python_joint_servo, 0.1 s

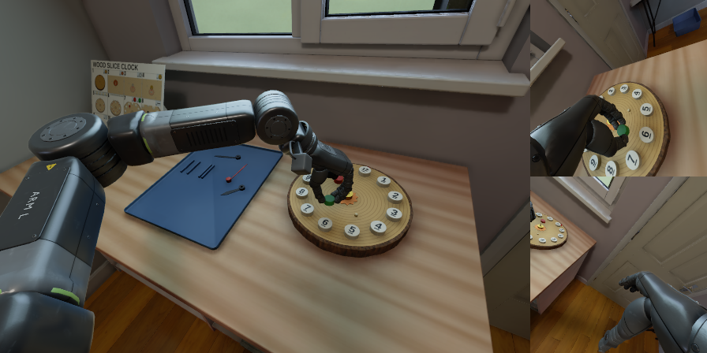R joints 168 81 -89 115 -72 115 -142, 300 -379 361, 1 0 -100, 100 0 1, 96, tips 15 -12 123, 21 106 124, 4 106 125, -13 107 122, -28 104 102. L joints 110 48 -95 103 95 -54 2, 541 125 89, 0 1 -100, -60 80 1, 15, tips 15 -31 124, 24 -61 125, 7 -61 126, -10 -42 56, -22 -42 51. Torso joints 161. Base. Head 29 30. Camera 172 42 467, 64 41 -65, 47 -88 -10
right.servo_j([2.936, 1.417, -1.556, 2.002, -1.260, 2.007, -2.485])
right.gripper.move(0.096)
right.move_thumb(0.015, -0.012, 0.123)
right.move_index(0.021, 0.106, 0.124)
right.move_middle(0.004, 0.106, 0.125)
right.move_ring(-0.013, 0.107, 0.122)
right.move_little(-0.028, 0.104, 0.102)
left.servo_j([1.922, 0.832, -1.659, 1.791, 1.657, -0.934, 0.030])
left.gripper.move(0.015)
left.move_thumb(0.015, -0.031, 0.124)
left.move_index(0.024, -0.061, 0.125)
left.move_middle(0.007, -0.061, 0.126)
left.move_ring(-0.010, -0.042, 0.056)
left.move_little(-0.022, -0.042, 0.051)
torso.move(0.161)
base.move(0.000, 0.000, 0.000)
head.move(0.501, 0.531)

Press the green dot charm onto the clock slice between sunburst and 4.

right.servo_j([2.936, 1.417, -1.555, 2.002, -1.259, 2.008, -2.484])
left.servo_j([1.904, 0.694, -1.678, 1.727, 1.560, -0.895, 0.177])
left.gripper.move(0.000)
left.move_thumb(0.017, -0.051, 0.117)
left.move_index(0.022, -0.051, 0.122)
left.move_middle(0.006, -0.051, 0.121)
left.move_little(-0.021, -0.041, 0.052)
head.move(0.499, 0.531)
